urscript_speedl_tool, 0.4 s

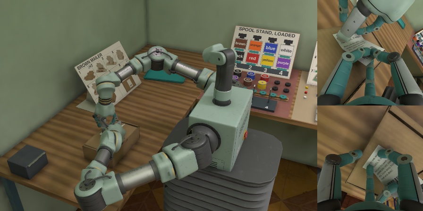R -269 923 1264, -12 99 6, 88 14 -45, 39, tips 0 -28 147, 24 13 146, -23 13 146. L -200 900 1211, -2 43 90, 36 -84 40, 0, tips 0 7 146, 7 -2 147, -7 -4 147. Base. Camera 1817, -1 54 84, 100 1 0

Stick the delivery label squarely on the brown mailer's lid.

speedl(in_tool([0.000, 0.004, 0.010, 0.00, 0.00, 0.00]), a=5) # right
rq_move(182) # right
set_thumb([0.000, 0.000, 0.000]) # right
set_index([0.002, 0.001, 0.000]) # right
set_middle([-0.001, 0.003, 0.001]) # right
speedl(in_tool([-0.001, 0.002, -0.001, 0.00, 0.00, 0.00]), a=5) # left
rq_move(255) # left
set_thumb([0.000, 0.000, 0.000]) # left
set_index([0.000, 0.000, 0.000]) # left
set_middle([0.000, 0.000, 0.000]) # left
set_base([0.000, 0.000, 0.000])
